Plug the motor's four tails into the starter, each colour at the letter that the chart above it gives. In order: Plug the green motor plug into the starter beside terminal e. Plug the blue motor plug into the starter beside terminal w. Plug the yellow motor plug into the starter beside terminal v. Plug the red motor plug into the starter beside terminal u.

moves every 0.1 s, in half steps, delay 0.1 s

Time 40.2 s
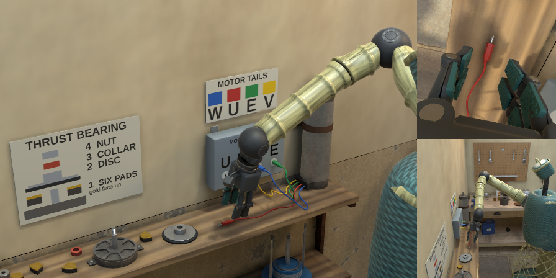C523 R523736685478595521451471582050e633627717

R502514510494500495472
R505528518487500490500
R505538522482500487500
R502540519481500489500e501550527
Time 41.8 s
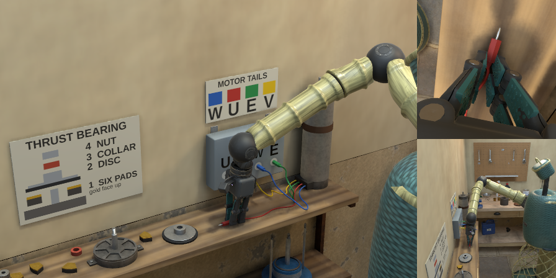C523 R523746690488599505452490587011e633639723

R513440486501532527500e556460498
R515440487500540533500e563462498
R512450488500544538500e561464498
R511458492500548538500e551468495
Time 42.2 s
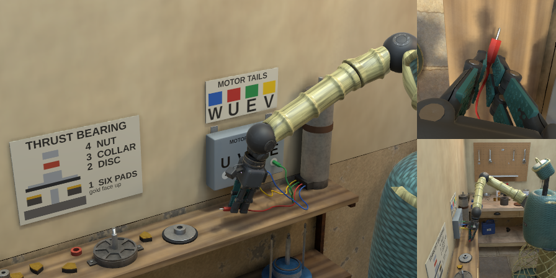C523 R526734687467594512481481596011e646631722

R512464493497552534500e538476494
R511466494494554531500e526484497
R510470498492556521500e509486495
R507472503487558509500e495486491
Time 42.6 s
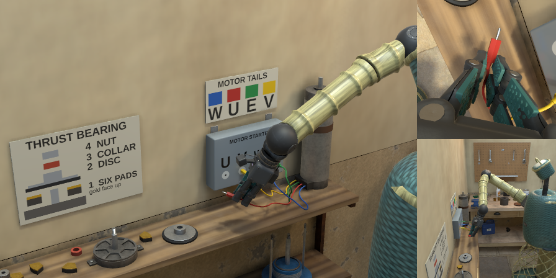C523 R528727686454586524524485596011e652626721

R505474504480558495500e484482486
R503476508476554486500e477486487
R501480512472552480500e476492491
R499484515468548474500e473502496
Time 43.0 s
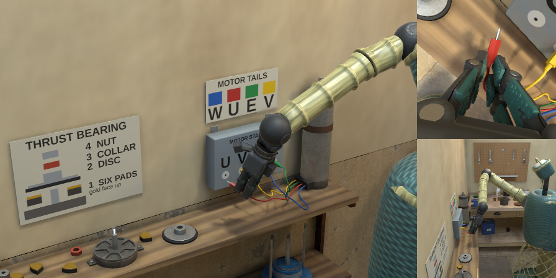C523 R529722688472593525560497580011e648624719

R495486520468546474500e470510499
R490490522470544475500e469516501
R487494523474536479500e471520504
R487496523483528485500e478518505
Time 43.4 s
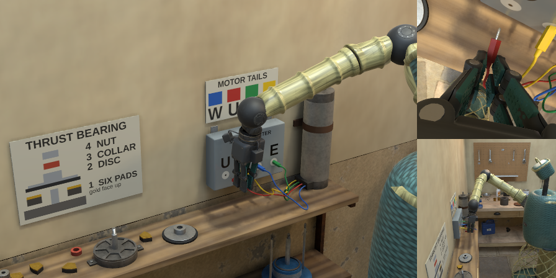C523 R528720693494599508582500558011e642627719

R491498514490516493500e488510503
hold
hold
R501498498
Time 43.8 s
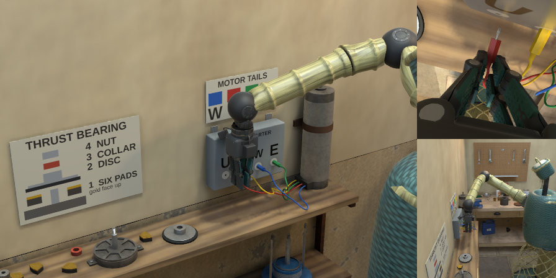C523 R527719695498600504586500552011e640628720

hold
R491498500
R483498503502500501500
R484498506
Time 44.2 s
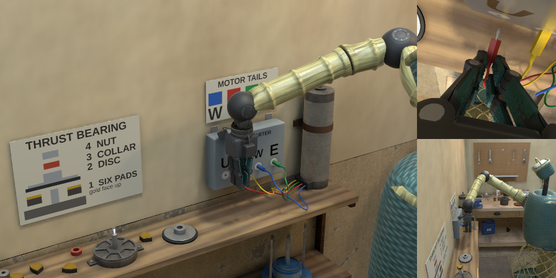C523 R525719695498600504585500552011e639628719

R489498510
R491498514
R491500514
R493500510
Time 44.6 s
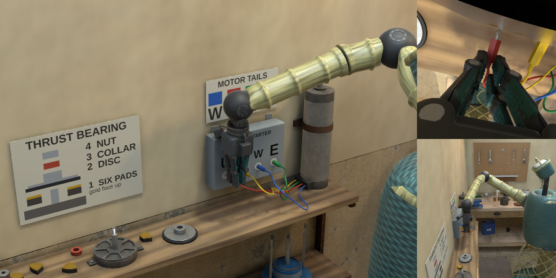C523 R523719698497600505585500552011e638629719

hold
hold
hold
R499500502504500502500
R496500503507500503500
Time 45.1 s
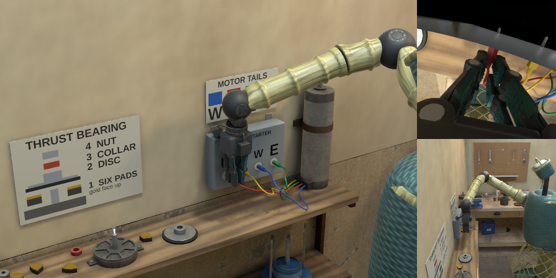C523 R523719698497600505585500552011e637628719

R494500508e500502500
R491498514
R489498519
R489498519
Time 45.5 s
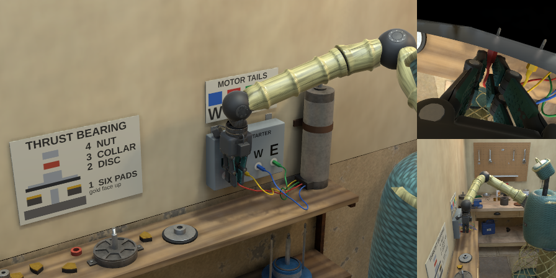C523 R522719700497600507585499552011e637629719

R491498515
hold
hold
R497498505
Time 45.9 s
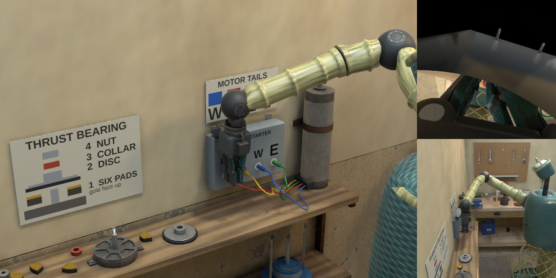C523 R522719700497600506585499552011e637629719

R502498496
hold
R502498496
hold
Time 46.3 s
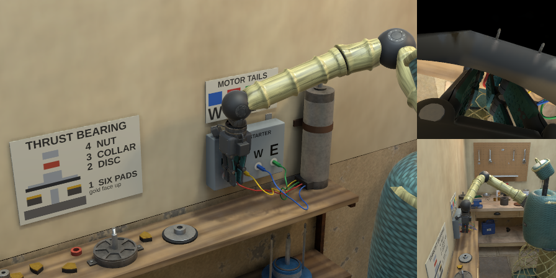C523 R522719700496600507585499552011e637628719

hold
R502498496500500500513
hold
hold
hold
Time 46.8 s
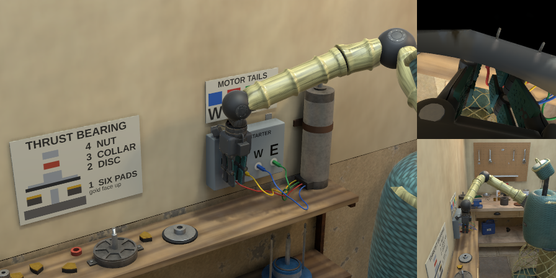C523 R522719699496600507585500552024e637628718

R502492496501500503500
R506474492504500506500e520488500
R512454484507500514509e538476498
R520440476510500520500e556464493
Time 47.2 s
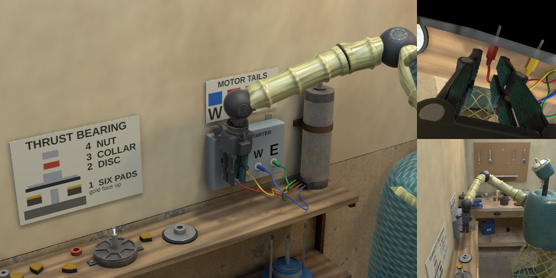C523 R523716698493599509585501552024e642625718

R528428469515500529521e576454489
R533416462518498537500e595450485
R539412459520498542515e603452482
R541414460521498545500e604460480
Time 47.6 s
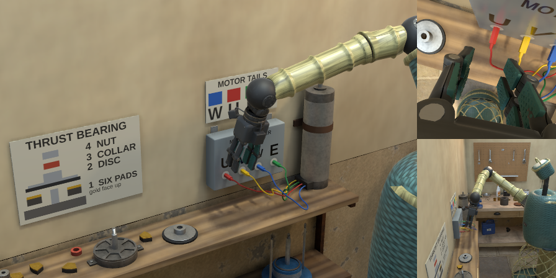C523 R529699691469593521583515554049e660615715

R535424463520498542510e590470483
R528442469515498534500e569482486
R518462480509500522500e544490492
R506484492505500509500
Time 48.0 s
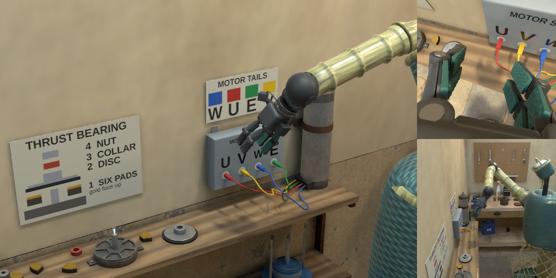C523 R536685684444577531575531558067e676610712

hold
hold
hold
hold
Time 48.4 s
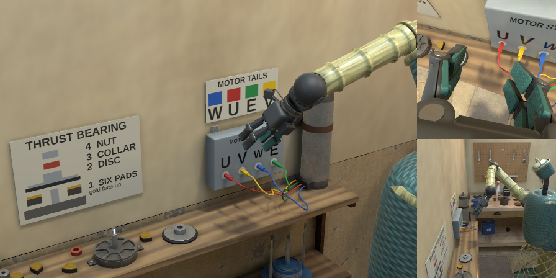C523 R537684683443575532575532558067e676610712

hold
hold
hold
hold
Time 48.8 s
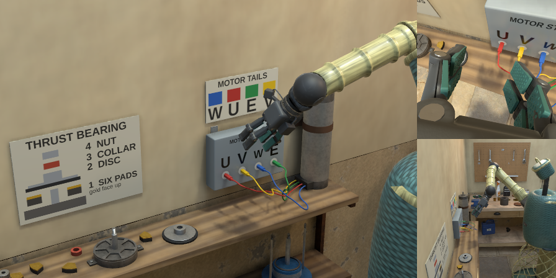C523 R537684683443576532575531558067e676610712

hold
hold
hold
hold
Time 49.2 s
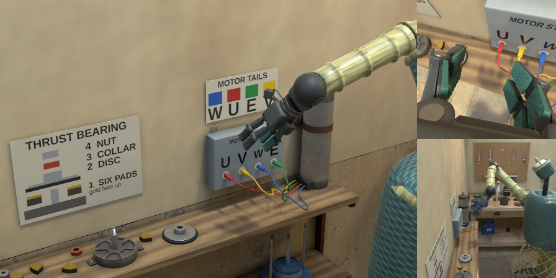C523 R537684683443576532575531558067e676610712

done
